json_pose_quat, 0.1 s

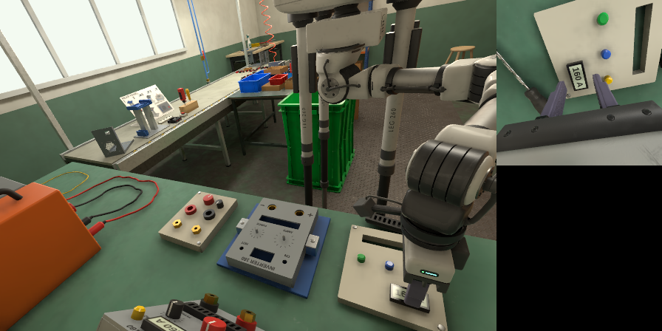R 722 220 59, -1 0 -100, -100 -4 1, 46. Camera 1027 161 468, -70 -51 -50, -49 85 -17
{"arm": {"position": [0.722, 0.220, 0.059], "rotation": [0.002, 0.721, -0.692, -0.003], "gripper": 0.046}}

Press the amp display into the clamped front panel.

{"arm": {"position": [0.723, 0.221, 0.050]}}
